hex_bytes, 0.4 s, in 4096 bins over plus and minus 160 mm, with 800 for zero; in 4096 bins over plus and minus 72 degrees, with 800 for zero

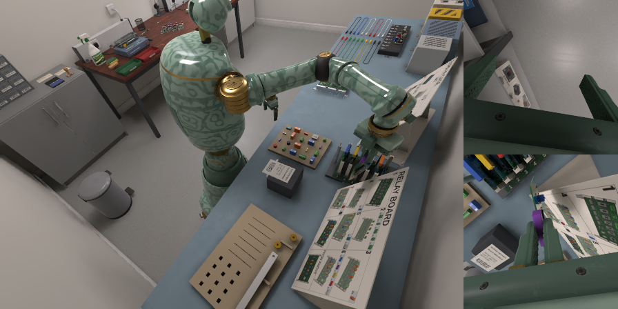R 336 627 455, -1 100 0, 51 0 -86, 9. L 96 991 1122, 0 100 0, -43 0 90, 110. Base. Camera 1697, -12 77 63, 99 15 0

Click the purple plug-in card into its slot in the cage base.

CA98E08278067FE62FFFF800800800800800800000800800800
